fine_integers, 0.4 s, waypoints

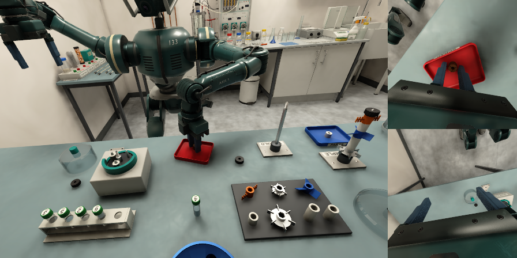R 350 -373 1083, 0 0 -100, 0 100 0, 110. L 506 123 800, -1 0 -100, 84 54 -1, 28. Base. Camera 977 131 1203, -82 -1 -57, 4 100 -7
34973,-37298,108297,-3,31412,3,11000,50643,12339,79984,-15003,-27488,20,2817,0,0,0

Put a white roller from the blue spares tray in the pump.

34970,-37301,108307,-2,31412,4,11000,50634,12324,81525,-14851,-27629,15,3068,2,-16,-1
